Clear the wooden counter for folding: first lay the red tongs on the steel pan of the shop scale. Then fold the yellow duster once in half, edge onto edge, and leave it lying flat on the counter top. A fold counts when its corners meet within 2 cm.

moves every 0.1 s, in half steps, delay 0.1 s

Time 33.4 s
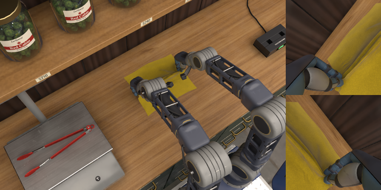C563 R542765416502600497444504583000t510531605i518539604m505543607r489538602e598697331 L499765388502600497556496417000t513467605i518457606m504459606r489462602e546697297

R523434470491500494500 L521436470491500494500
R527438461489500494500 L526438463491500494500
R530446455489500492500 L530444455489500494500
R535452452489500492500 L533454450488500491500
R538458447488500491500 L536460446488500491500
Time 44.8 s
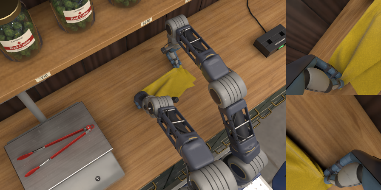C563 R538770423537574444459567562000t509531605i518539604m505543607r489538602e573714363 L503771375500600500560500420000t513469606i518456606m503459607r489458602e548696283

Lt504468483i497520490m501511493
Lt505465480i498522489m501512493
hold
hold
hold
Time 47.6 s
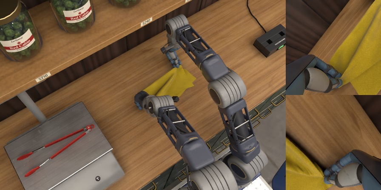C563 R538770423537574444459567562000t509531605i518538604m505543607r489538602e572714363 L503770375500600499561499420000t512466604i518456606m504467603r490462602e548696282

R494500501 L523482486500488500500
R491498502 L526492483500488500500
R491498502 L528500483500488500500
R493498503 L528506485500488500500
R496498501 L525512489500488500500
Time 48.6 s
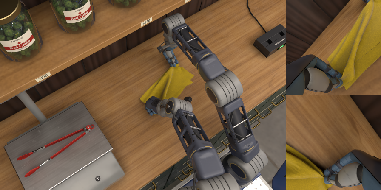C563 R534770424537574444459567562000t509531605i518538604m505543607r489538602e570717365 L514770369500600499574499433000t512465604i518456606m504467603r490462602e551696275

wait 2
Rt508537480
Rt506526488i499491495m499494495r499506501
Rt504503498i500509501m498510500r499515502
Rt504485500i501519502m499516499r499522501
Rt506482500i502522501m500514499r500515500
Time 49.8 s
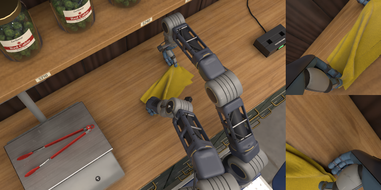C563 R534769424537574444459567562030t513516604i518560604m504556602r489562602e570717366 L514770369500600499574499433000t512465604i518456606m504467603r490462602e551696276

Rm499517503
Ri500507501m500517503
R500506500m500518503
R496498507m500519503
R491486512500498500500
R492468511502496498500m500515502
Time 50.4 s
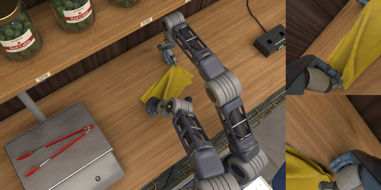C563 R534767425537575445459567562038t513516605i518566605m503566605r489563602e570717366 L514770369500600499574499433000t512465604i518456606m504467603r490462602e551696276

R497450504506492499500i500497500m500508501
R517448479512486501500i500496500m500492500
R538458455516480501500i500496500m500487499
R555480442518476502500m500488499
R562500437520474500500m500494499
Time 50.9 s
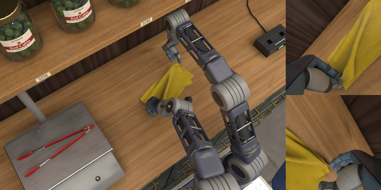C563 R538757421543580458450560563037t513516605i518563605m503567606r489563602e574712360 L514770369500600499574499433000t512465604i518456606m504467603r490462602e551696275

R565506436522474501500
R560508437520474500500
R552514446516480499500
R540520455510488500500
R528522465506492499500
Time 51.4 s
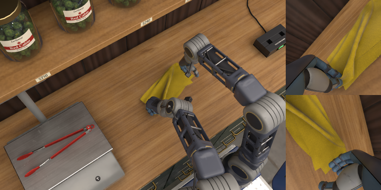C563 R554760406549585483437549560035t513516605i518563605m503563606r489563602e593698335 L514770369500600499574499433000t512465604i518456606m504467603r490462602e551696276

R518520473504494499500
R509512486502498500500
hold
hold
hold
R502510498
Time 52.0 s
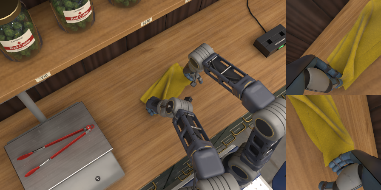C563 R557764402550586487435547559035t513516605i518563605m503563606r489563602e599696330 L514770369500600499574499433000t512465604i518456606m504467603r490462602e551696276

R504522499
R504520499
R502514498
R502510498
R502506498
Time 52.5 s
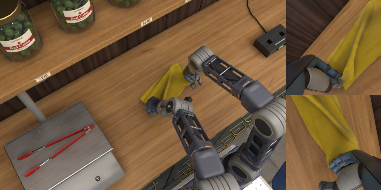C563 R558768402550586487435547559035t513516605i518563605m503563606r489563602e598696330 L514770369500600499574499433000t512465604i518456606m504467603r490462602e551696276

hold
R502502498
Ri500503501
Ri500504501
Ri500505501
R504502501
R507502504i501506501
R513502507
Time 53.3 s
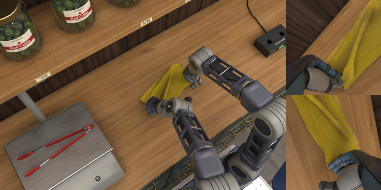C563 R558769402550586487434547559033t513516605i517560605m503563606r489563602e598697330 L514770369500600499574499433000t512465604i518456606m504467603r490462602e551696276

R514502509i501507501
R516502512
R516502512i500508501
R514502511
R512502513i500509501
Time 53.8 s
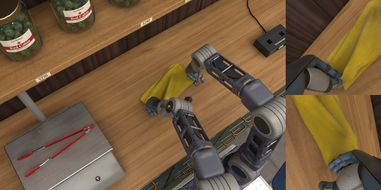C563 R561769405550586487434547559033t513516605i518560605m503563606r489563602e598697331 L514770369500600499574499433000t512465604i518456606m504467603r490462602e551696276

R508502512i500509500
R504504509
R501504506i499510500
R499502506
hold
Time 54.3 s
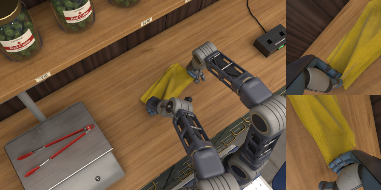C563 R562769408550586487434547559034t513516605i517561604m503563606r489563602e597697333 L515770369500600499574499433000t512465604i518456606m504467603r490462602e551696276

Ri500510501
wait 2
Lt505472485i498518491m500501498r500497501
Lt502491495i499502498m499488502r499487502
Ri501510502 Lt501515500i500483500m498472504r499474501
Lt501524502i499480500m500466505r499477500
Lt500528501i500482499m500481501r501487499
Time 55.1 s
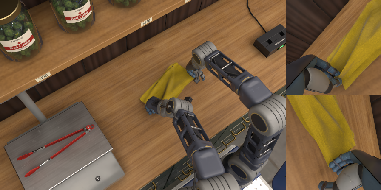C563 R561769408550586487434547559034t513516605i517562605m503563606r489563602e597697333 L514770369500600499574499433000t512465603i518451606m502455604r489449604e551696276

Ri501511501 Lt500515500i500489499m501490499r501492499
Lr501495499
Lt500501500
Ri501512500
hold
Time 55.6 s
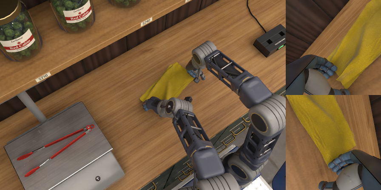C563 R561769408550586487434547559034t513516605i518562606m503563606r489563602e597697333 L514770369500600499574499433046t513490604i518432605m503432606r490432602e551696276

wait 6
R502498498i501512500 L500494498
R502486498 L500488498
R502470498i500510500 L502478498
R503450496i500501500 L502466498
R503442496503500507500i499492500 L501456496
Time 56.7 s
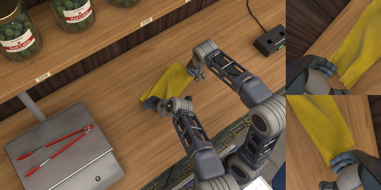C563 R562766408550586487435547559040t513516605i518573606m503563606r489563602e597697333 L514768369500600499574499433046t513490604i518432605m503432606r490431602e551696275

R505448497505502515500i499490500 L502450492
R509454496507504524500 L503446486
R509456496508502528500 L504446480
R511456494508502528500 L505446478
R511456494508504530500 L503446478
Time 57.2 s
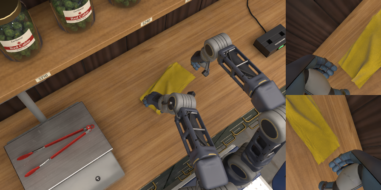C563 R563752408535593491429533562035t513516605i517563606m503563606r489563602e604696326 L515754366500600499574499433046t513490604i518432605m503432606r490431602e552696269

R509458494506504528500 L503450478
R509464496507504524500 L502458480
R509472496506502518500 L503466484
R507478495503500513500 L502474488
R505486497502502509500 L502484492
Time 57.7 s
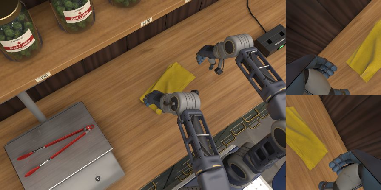C563 R564742407512599497426511566035t513516605i517563606m503563606r489563602e611696319 L515742361500600500574499433046t513490604i518432605m503432606r490431602e552697263

R502494498
hold
R500498498
hold
hold
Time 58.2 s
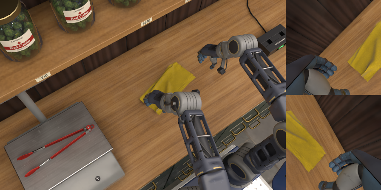C563 R564741407508600497426508567035t513516605i517563606m503563606r489563602e612696318 L515740361500600499574499433046t513490604i518432605m503432606r490431602e552697263

hold
hold
hold
hold
hold
